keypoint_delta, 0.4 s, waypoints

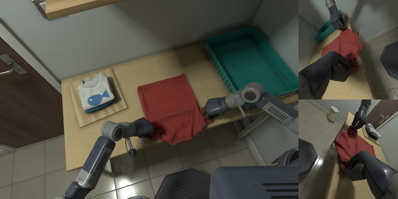R 229 851 332, 0 100 0, -100 0 -1, 0, tips 16 46 121, 21 58 126, 4 54 124, -12 52 122, -28 54 109. L -87 851 251, 0 100 0, -88 1 -48, 0, tips 15 -45 122, 21 -58 126, 4 -55 124, -12 -52 122, -28 -54 109. Base. Camera 1687, -8 88 46, 100 9 0

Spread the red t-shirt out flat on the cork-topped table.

R526499505483501500483498500t502517492i500484494m500495498r500500500l501499500 L473499491513501506513498506t503483492i499514495m501504498r500500500l500499500 B500500500
